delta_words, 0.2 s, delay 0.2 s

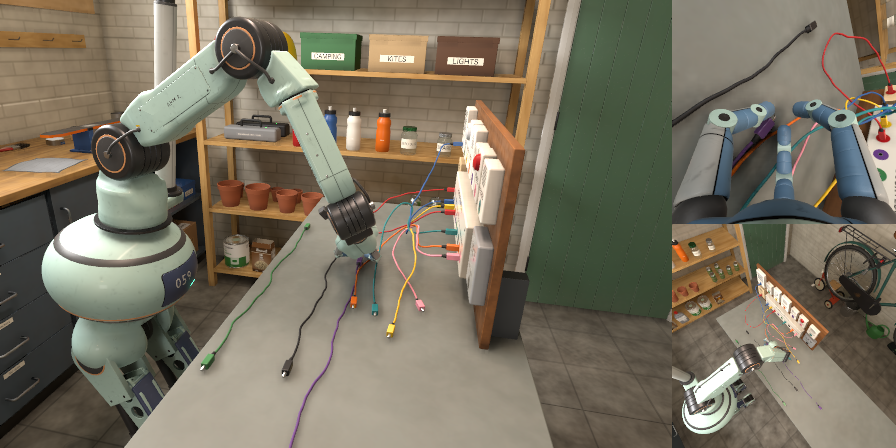R 72 445 979, 14 62 77, 91 -39 15, 25, tips 0 -21 147, 18 10 146, -18 11 146. Base. Camera 477, 1 36 93, 100 -3 0

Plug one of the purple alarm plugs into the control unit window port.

R left 1 down 13 near 16 tipaway 0 open 1t500499500i501500500m500500500 B500500500
